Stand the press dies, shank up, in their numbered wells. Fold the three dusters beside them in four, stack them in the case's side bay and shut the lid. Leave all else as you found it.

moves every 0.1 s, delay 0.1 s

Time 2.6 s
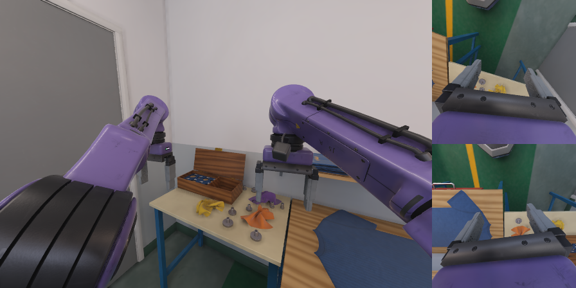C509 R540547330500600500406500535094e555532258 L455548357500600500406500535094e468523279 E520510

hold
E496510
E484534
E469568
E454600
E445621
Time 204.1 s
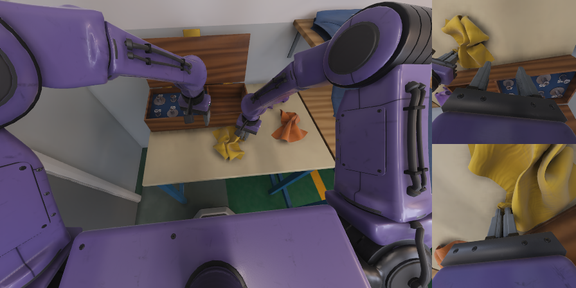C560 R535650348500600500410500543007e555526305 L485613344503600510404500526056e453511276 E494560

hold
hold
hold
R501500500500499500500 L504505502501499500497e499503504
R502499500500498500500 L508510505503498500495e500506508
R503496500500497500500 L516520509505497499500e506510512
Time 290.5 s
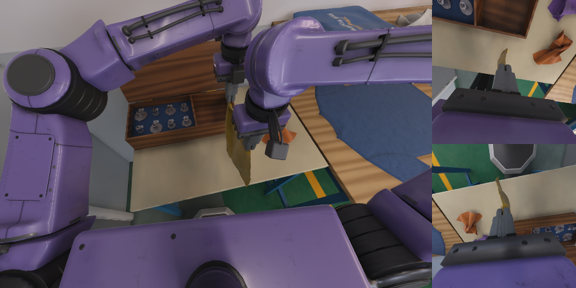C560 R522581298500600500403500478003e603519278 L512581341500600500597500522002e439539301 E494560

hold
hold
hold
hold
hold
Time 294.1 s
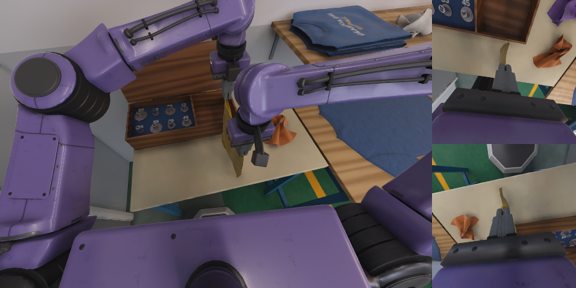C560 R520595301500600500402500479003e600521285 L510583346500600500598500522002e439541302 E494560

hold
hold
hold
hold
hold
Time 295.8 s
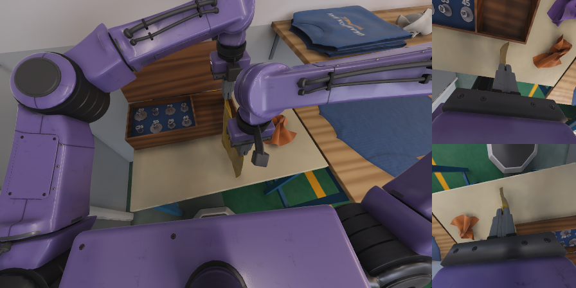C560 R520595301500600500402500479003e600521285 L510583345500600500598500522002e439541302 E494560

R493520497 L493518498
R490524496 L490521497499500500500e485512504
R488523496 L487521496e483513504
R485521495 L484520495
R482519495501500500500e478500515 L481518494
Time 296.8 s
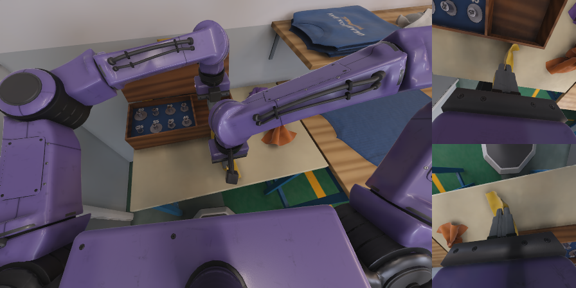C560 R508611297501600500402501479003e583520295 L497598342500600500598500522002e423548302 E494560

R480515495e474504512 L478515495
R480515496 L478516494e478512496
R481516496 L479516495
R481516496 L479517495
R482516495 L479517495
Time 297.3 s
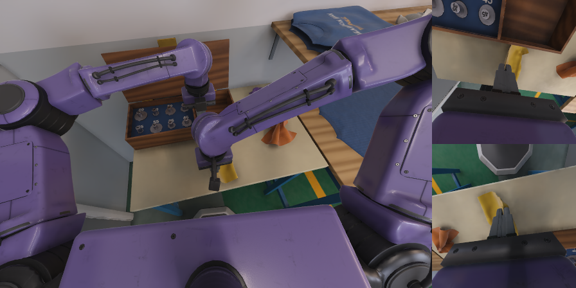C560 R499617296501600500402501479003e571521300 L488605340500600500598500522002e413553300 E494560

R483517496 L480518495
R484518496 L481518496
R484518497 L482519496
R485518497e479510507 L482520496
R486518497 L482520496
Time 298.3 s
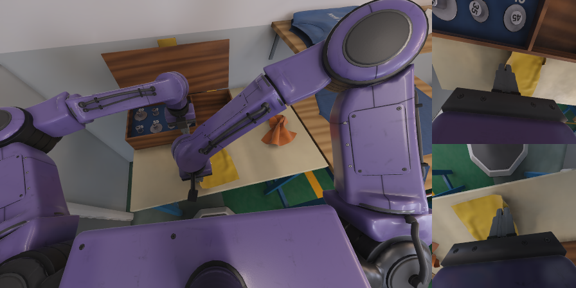C560 R485634292501600500402501478003e550528305 L470623336500600500598500522002e398563294 E494560

L497504499
hold
R500500500
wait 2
R498499499 L499501500
R496498497 L497502499
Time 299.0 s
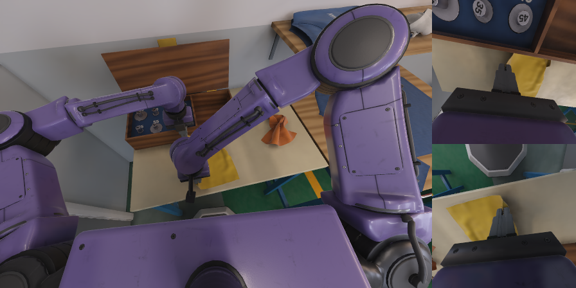C560 R483636292500600500402500478003e548529305 L468625335500600500598500522002e396564293 E494560

R492497495 L494504498
R488497493 L492505497
R486496491 L490506497
R485495491 L489506497
R485495491 L489506496
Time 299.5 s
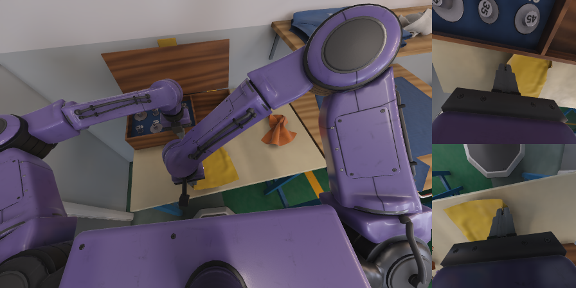C560 R479635289500600500402500479003e544529304 L465627334500600500598500522002e394565292 E494560

R485495491e489503498 L490506496
R487496491 L491506497
R488496493 L491505498
R491497494 L494503498
R494498496 L496502498
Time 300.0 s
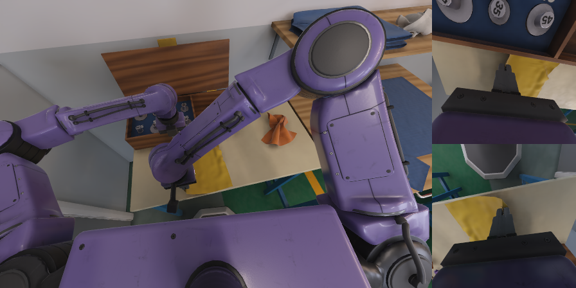C560 R473633286500600500402501478003e539529303 L461629333500600500598500522002e390566289 E494560

R497499498 L498501499
hold
hold
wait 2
R503500500499500501500 L503499501
R506500501499500502500 L507500501500500501500
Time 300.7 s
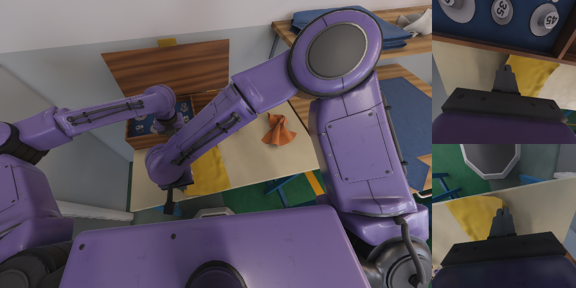C560 R471632285500600500402500478003e538529302 L460630333500600500598500522002e390566288 E494560

R512500502499499503500 L513500503500500503500
R516500504499500504500 L518500504500500504500e518499515
R520500504499500504500 L521500504499500505500
R520500504499500505500e527498506 L522501504499500505500
R520502504499500505500 L522502504499500505500
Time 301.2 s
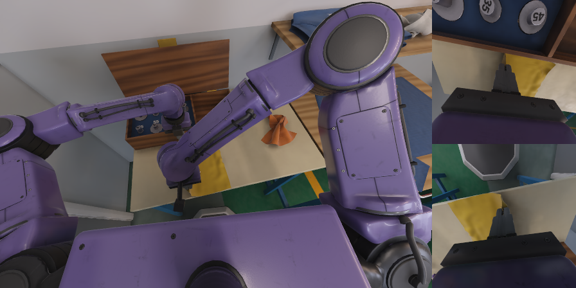C560 R477633286495600499402495478003e544528304 L466630334496600499598504522002e396566293 E494560

R520503504499500505500 L522504504499500505500
R520505504498500506500 L521506504499500507500
R519506504498500507500 L520507504499500508500
R518508503498500508500 L520509504499500508500
R518509503498500509500e530508506 L520510504498500508500
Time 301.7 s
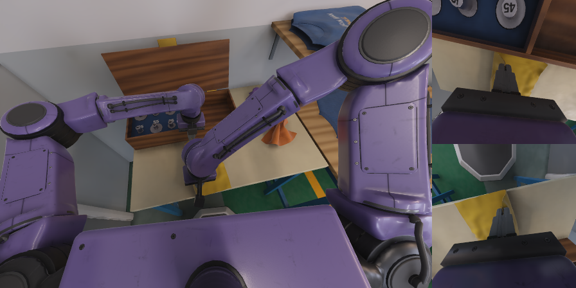C560 R486634288486599497403486478003e557528306 L475632336486599497597515522002e409564301 E494560

R517510503498500509500e531510506 L519511504498500508500
R517511503498500508500e531511505 L518512504498500508500
R517511503499500507500 L517513504499500508500
R517511503499500507500 L517513503499500507500
R516512503499500506500 L517513503499500506500
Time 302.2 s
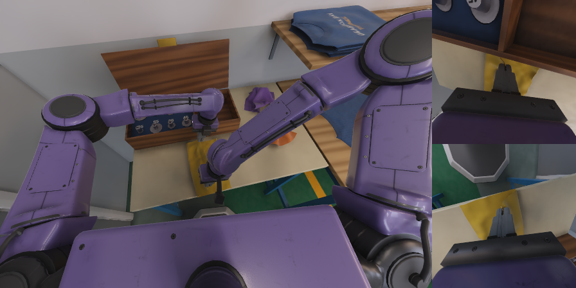C560 R492638289474596494406474479003e570532308 L483637338474596494594526521002e425564306 E494560

R515512503498500506500 L517514503499500506500e531512504
R514512503499500506500 L516513503499500505500
R513510502499500505500 L514512503499500505500
R510508501499500504500 L510509502
R506505501 L507506501500500503500
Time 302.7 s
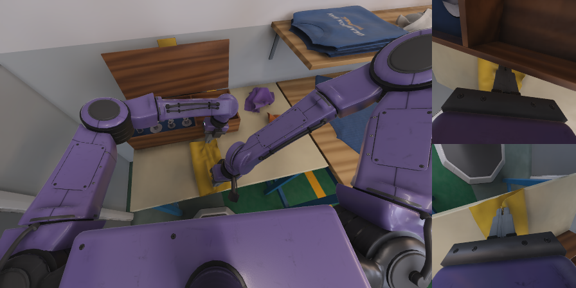C560 R500644291464593492409463479003e581537309 L491643339464593492591537520002e439569307 E494560

hold
hold
hold
hold
R502500500 L502501500
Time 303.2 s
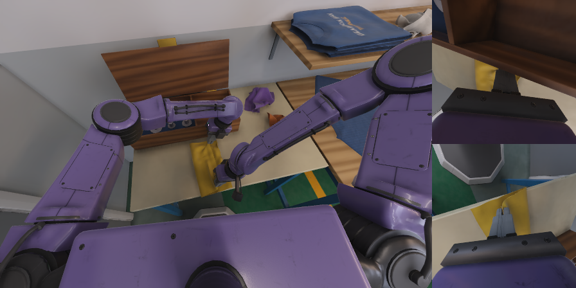C560 R502646291462592491410461480003e583538309 L493645339462592492590539520002e443570308 E494560

R505501501 L504502501
R509503501500500499500 L507504501
R512504502501500498500 L509505502
R513504502501500497500e506501498 L510505502
R512504503501500497500 L509504502
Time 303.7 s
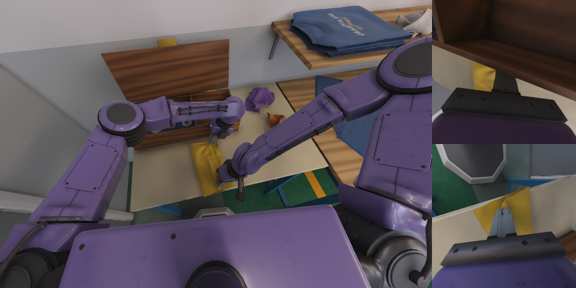C560 R505647291464593492409463479003e585538308 L496646340462592492590539520002e445571307 E494560

R509503503 L507503501
R506503502500500498500 L505503501
R503501501
hold
hold
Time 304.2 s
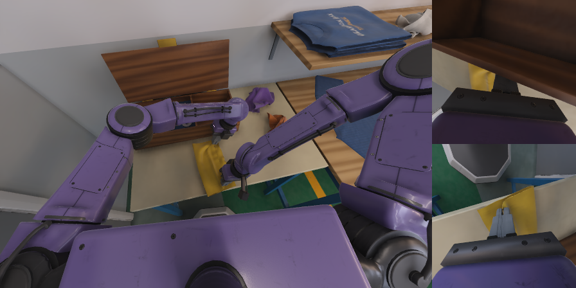C560 R508648292467594492408466479003e587539307 L498648340462592492590539520002e449572307 E494560

hold
R500498500500500500517 L500498500500500500518
R501497500 L500497500
R501497500 L501497500
R502498500 L502498500
R504499500501500499500 L504499501500500498500
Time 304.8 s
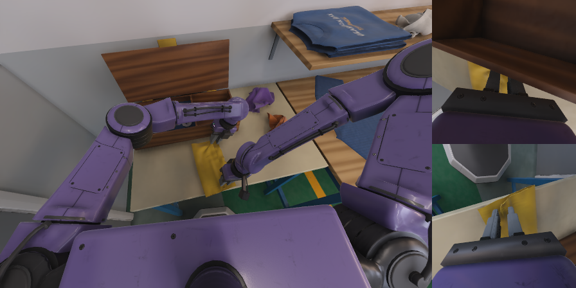C560 R509647293467594492408466479020e587538307 L498647341462592492590539520020e449572307 E494560

R507499501501500497500 L506499502500500497500
R513499503502500493500 L510499502501500494500
R518497504502500490500 L514497502502500492500e496504501
R518492504502500489500 L515492501502500492500
R514486504502500491500 L513486500502500492500
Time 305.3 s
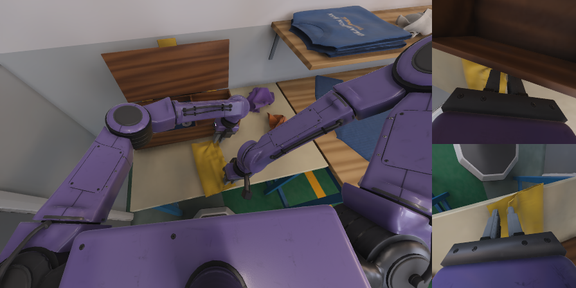C560 R514646294475597495406474479020e587534305 L503646341469595493593532521020e448572307 E494560

R509482504502500492500 L509481499502500493500
R505480504501500494500 L506480497501500494500
R503481503501500494500 L504481496501500495500
R502483503501500496500 L504483497501500496500
R503488502501500496500e503494495 L503487498501500497500
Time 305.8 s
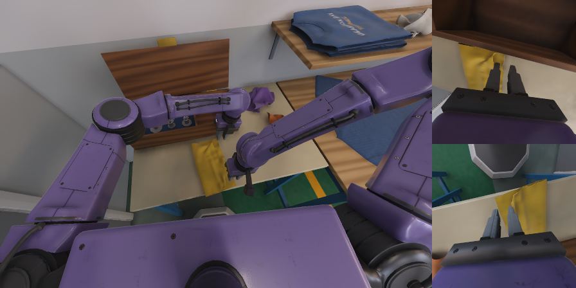C560 R517638295486599497403485478020e587526299 L506638340478598495595522521020e445568307 E494560

R502492501e504498497 L502491498500500498500
R501496501 L501496499
hold
hold
hold
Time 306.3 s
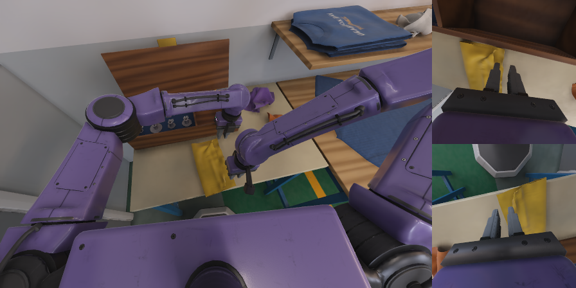C560 R518635296488599497403488478020e588525298 L507635340481598496596520521020e443566307 E494560

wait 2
R500499500500497500503 L497499498501497499500
R500498501501494501506 L494498497501494498505
R500497504502488501500 L489496494502489497500e479498500
R500497506502483502504 L485495492502484496504
R500497507503480502500 L483495490502481495500
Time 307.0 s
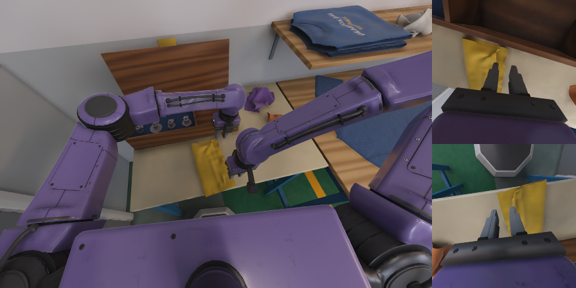C560 R518634297487599498406487469030e589526298 L504634339484599496594517530030e439565307 E494560

R499497507503479502504 L482494491502480494505
R499497508503478502500e512512502 L481494490502479494500
R499496508503478502504e513513502 L481494490503479494504
R499497508503478502500e513513502 L481495489503479495500
R499497508503479502505 L483496489502480495504
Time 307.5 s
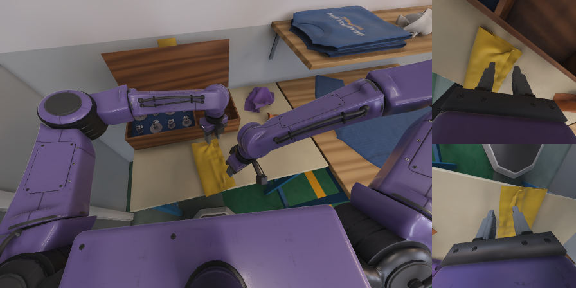C560 R518633300485599497422486439038e595531298 L496632334494600497580507559038e424561306 E494560

R498498509503479502500 L484496489502480494500
R497498509503478502503 L486497489502479494504e473496490
R496499509503478502500 L487498488502479494500e473497489
R495500509503479502500 L489499487501479495500e478497490
R495500509503480502500 L491500486500479495500e480497490
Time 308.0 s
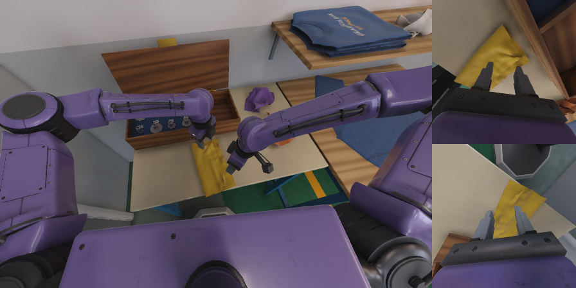C560 R517632304483598496445487417046e599536299 L490630330503600500559498580046e411559301 E494560

R494500509503480503505 L492501486499479495504
R494501510503480503500 L494502485498479495500
R493502510504480503500 L495503485498479495503
R493502511504480503500 L497504485498479495500
R492502510504480503505e499513507 L498505484498478495500e486501492
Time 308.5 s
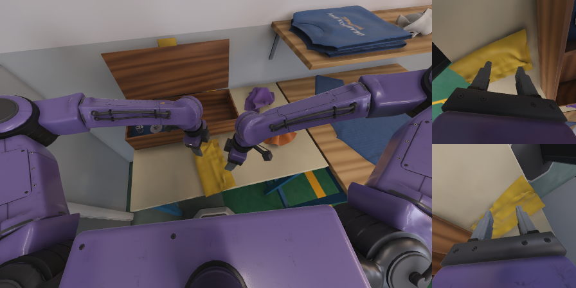C560 R514633309480598495478491403051e599540302 L486631322512599501526495596053e403557297 E494560

R491502511503480503500e499512507 L499504484498478495500
R491503510503481503500e496514508 L499505483498479495504
R491503511504481502500 L499505483498479495500
R491503510504481502504 L499505483499479494500
R492503510503482503500 L500505485499480495500
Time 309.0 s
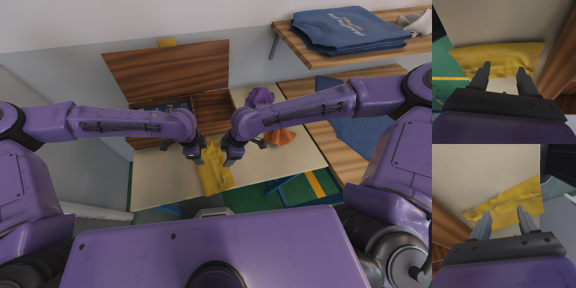C560 R510634313478597494509496401060e598546305 L486633315519598504492497600057e397557293 E494560

R493503509503484503500 L499504486499483495503
R495502507502487502500 L500503490499487497500
R496502504502491501500 L500502493499491498500
hold
hold
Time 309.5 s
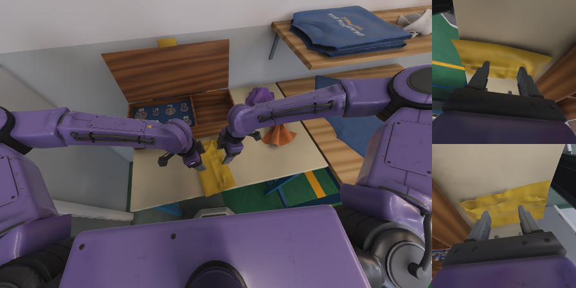C560 R507635317476597492530500405060e596549307 L486635310523597508470500595060e394556291 E494560

hold
R500503500 L500503500e498505500
R499507500 L501508500
R497515499 L502515500
R495520498e492512508 L503521500
R495523498 L503523500
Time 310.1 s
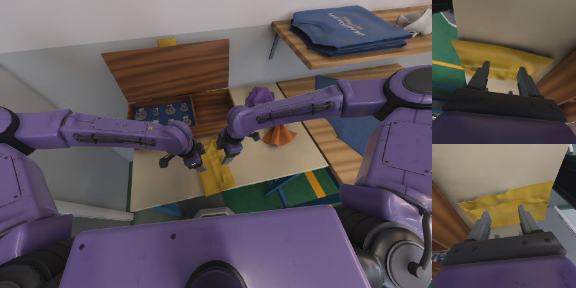C560 R507637317476597493531500405060e595550308 L486637310523597508469500595060e395558291 E494560

R496522498 L502522500
R497518499 L502517500
R498513499 L501512500e501511502
R499510499 L500510500e500509501
R500509499 L500509500
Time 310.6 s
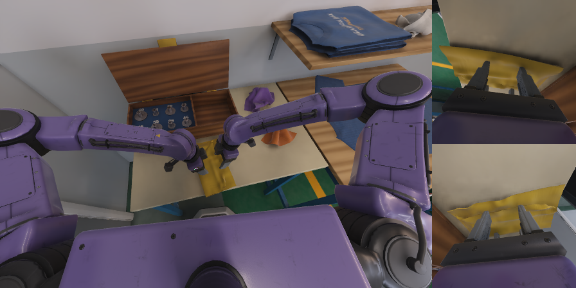C560 R505647316476597493531500405060e592555311 L487646310523597508469500595060e397563294 E494560

R500507500 L500508500
R500505500 L501505500
R500503500 L500503500
L500501500
hold
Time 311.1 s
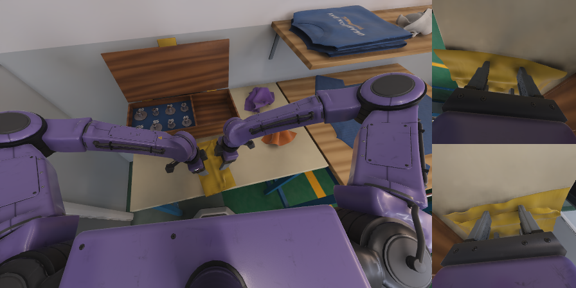C560 R505649316476597493531500405060e591556312 L487649310523597508469500595060e397565294 E494560

hold
R500501500 L500501500
R500501500500500500493 L500502500500500500492
hold
hold
hold
